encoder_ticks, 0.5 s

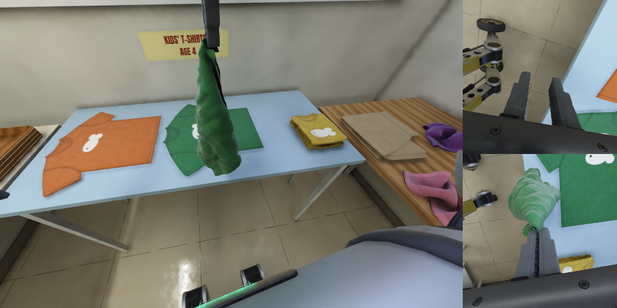R joints 131 23 -98 83 -58 101 -29, 430 -87 436, 8 -1 -100, 100 -1 8, 2. L joints 112 83 -100 118 -78 96 -56, 347 349 242, 0 -8 -100, 100 -3 0, 25. Torso joints 432. Base. Head -17 49. Camera 115 -23 502, 63 -19 -75, -30 -96 0
3540,2311,930,2988,1389,3196,1715,2,3323,2990,905,3388,1159,3141,1412,25,432,0,0,2048,1852,2603

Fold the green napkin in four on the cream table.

3539,2309,930,2987,1389,3195,1715,0,3323,2993,905,3389,1159,3142,1409,25,432,0,0,2179,1852,2604
